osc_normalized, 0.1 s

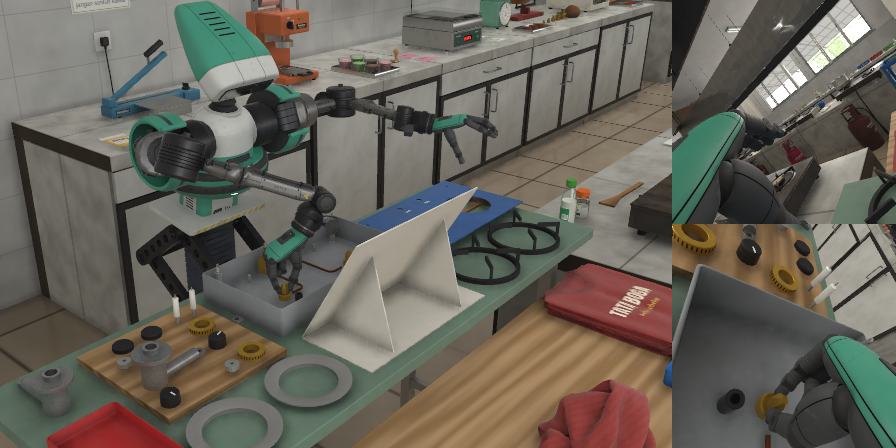R 479 -205 41, 0 -1 -100, -42 -91 1, 4, tips 16 32 124, 16 58 125, 7 45 62, -10 43 56, -22 42 51. L 556 495 223, 64 30 -71, -64 -30 -71, 96, tips 15 12 123, 21 -106 124, 4 -106 125, -13 -107 122, -28 -104 102. Base. Camera 1584 -1305 872, -60 70 -40, 76 65 0

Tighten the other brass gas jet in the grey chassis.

[0.000, 0.000, 0.000, 0.000, 0.000, 0.000, 1.00, -0.003, -0.035, 0.007, -0.009, 0.044, 0.016, 0.000, 0.000, 0.000, 0.000, 0.000, 0.000, 0.000, 0.000, 0.000, 0.000, 0.000, 0.000, 0.000, 0.000, 0.000, -1.00, 0.000, 0.000, 0.000, 0.000, 0.000, 0.000, 0.000, 0.000, 0.000, 0.000, 0.000, 0.000, 0.000, 0.000, 0.000, 0.000, 0.000, 0.000]
